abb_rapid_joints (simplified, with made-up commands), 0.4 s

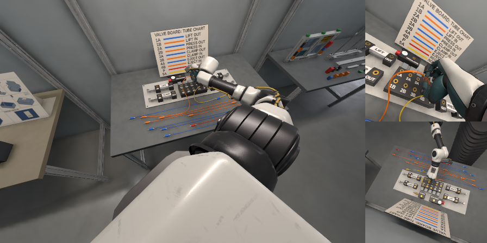R joints -10 60 97 27 -48 54, 447 -560 137, 16 -1 -99, 84 -53 14, 3, tips 18 34 106, 20 58 108, 6 45 63, -10 43 56, -22 42 51. Torso joints 429. Base. Head -45 60. Camera 39 -53 695, 35 -35 -87, -71 -71 0
MoveAbsJ [-10.1,60.0,97.3,27.1,-48.0,54.0], v10, fine, tool0;
g_MoveTo 2.5;
Set_thumb [17.8,33.8,106.3];
Set_index [19.7,57.8,108.3];
Set_middle [6.5,44.9,63.0];
Set_ring [-10.3,43.2,55.7];
Set_little [-21.9,41.6,50.9];
Set_torso [429.0];
Set_base [0.0,0.0,0.0];
Set_head [-44.9,60.0];

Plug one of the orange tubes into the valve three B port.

MoveAbsJ [-11.1,57.6,91.3,33.6,-36.9,63.6], v80, fine, tool0;
g_MoveTo 0.0;
Set_thumb [18.9,43.7,101.2];
Set_index [21.0,47.2,101.8];
Set_ring [-10.7,42.7,56.2];
Set_little [-21.5,41.4,51.3];
